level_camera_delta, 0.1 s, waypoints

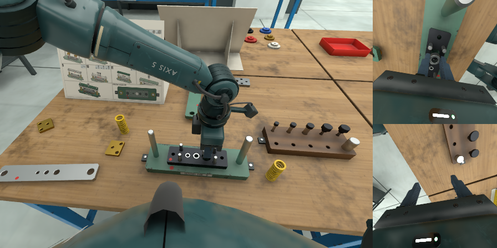R 477 285 205, 1 100 0, 24 0 97, 76. L 58 399 268, 0 100 0, -9 0 -100, 25. Base. Head -5 48. Camera 1327, 0 74 67, 100 0 0

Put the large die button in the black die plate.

R500500501 L500506499500500500475 B500500500
